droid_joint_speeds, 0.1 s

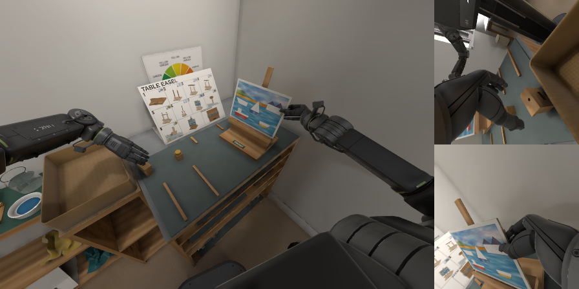R joints -39 68 41 120 -149 32 -55, 512 -454 236, 82 48 -31, 51 -86 -1, 0, tips 13 34 104, 18 45 105, 2 43 105, -11 39 102, -23 40 92. L joints 100 26 -128 56 -16 78 29, 580 134 114, 25 -40 -88, 85 52 0, 70, tips 13 2 104, 17 -81 106, 3 -81 105, -11 -81 102, -24 -81 89. Torso joints 677. Base. Head -20 45. Camera 130 -30 549, 66 -25 -71, -35 -94 0

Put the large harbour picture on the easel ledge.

[0.00, 0.00, 0.00, 0.00, 0.00, 0.00, 0.00, 1.00, 0.000, 0.000, 0.000, 0.000, 0.000, 0.000, 0.000, 0.000, 0.000, 0.000, 0.000, 0.000, 0.000, 0.000, 0.000, 0.00, 0.00, 0.00, 0.00, 0.00, 0.00, 0.00, 0.13, 0.000, 0.000, 0.000, 0.000, 0.000, 0.000, 0.000, 0.000, 0.000, 0.000, 0.000, 0.000, 0.000, 0.000, 0.000, 0.000, 0.000, 0.000, 0.00, 0.00, 0.00]
